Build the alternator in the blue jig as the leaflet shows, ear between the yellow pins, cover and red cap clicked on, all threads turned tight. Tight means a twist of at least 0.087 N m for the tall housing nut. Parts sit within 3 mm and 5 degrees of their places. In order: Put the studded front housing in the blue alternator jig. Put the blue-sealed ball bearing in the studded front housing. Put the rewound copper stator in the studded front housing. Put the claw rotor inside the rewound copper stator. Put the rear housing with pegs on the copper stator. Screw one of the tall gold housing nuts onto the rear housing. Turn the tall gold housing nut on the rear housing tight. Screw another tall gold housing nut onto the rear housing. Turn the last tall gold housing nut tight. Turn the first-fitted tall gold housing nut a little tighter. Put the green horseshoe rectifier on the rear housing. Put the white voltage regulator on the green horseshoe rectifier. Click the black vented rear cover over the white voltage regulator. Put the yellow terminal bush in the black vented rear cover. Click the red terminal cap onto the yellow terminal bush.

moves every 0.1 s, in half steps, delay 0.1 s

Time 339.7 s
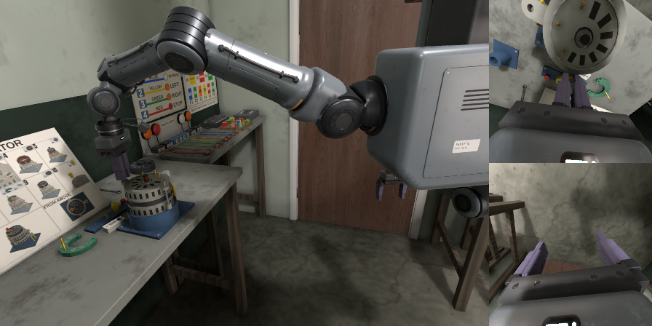C522 R652663516500600500400500495094e666614426 L406577426500600500489500401010e471493390

hold
L500502500500544500500
L500502500500588500500
L498502499499604502500
L499502497499604502500e515470518
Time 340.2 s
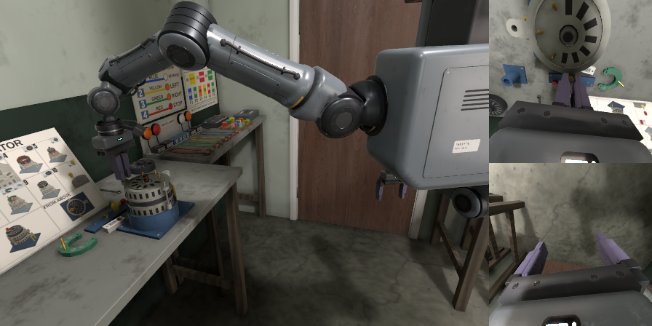C522 R652663516500600500400500495094e666614426 L406577426500600501449500414010e472491391

L499502497499604502500
L499502497497604501500
L498502496497604501500
L498502496499604502500
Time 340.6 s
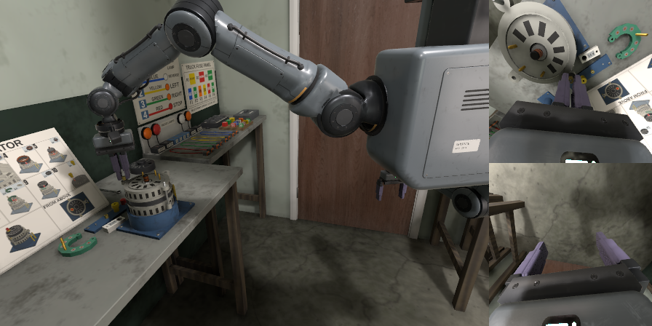C522 R653663516500600500400500495094e666614426 L406577426500600501403500477010e475485395

L498502496498606503500
L496502495498604503500
L495500497499604502500e515480530
L495500497499604502500
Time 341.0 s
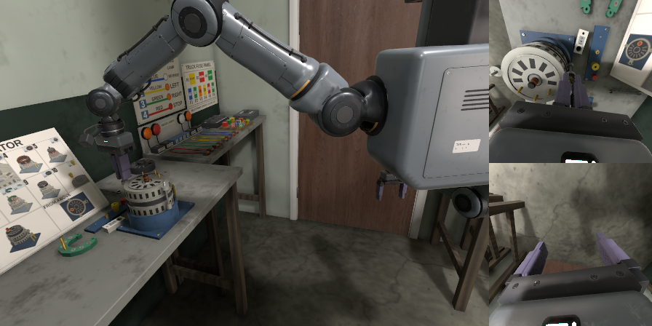C522 R653663516500600500400500495094e667614426 L406577426500600501415500553009e478481399

L495500497498604503500
L494500499498604503500
L494500499499604502500
L494500499501604503500
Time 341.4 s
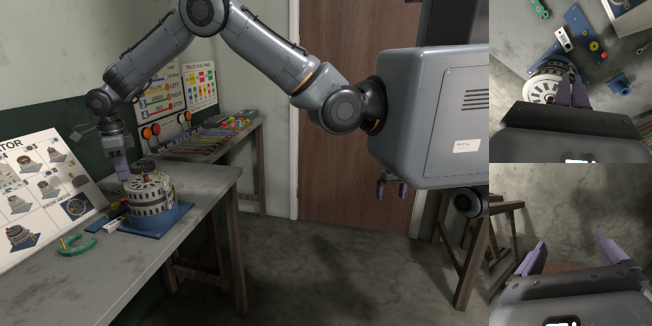C522 R653663516500600500400500495094e666614426 L406577426500600500479500598009e481477405

L494500499501604503500
L494500499498604503500
L494500499500604504500
L495500501501606503500
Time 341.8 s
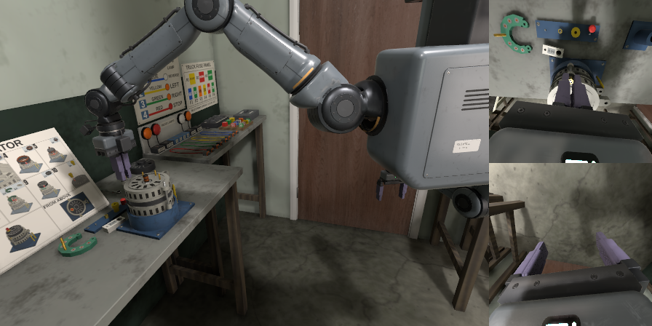C522 R653663516500600500400500495094e666614426 L406577426500600500555500583009e483476411

L495500501499606502500
L495500501499604502500
L495500501499604502500e499512537
L495500501501604503500
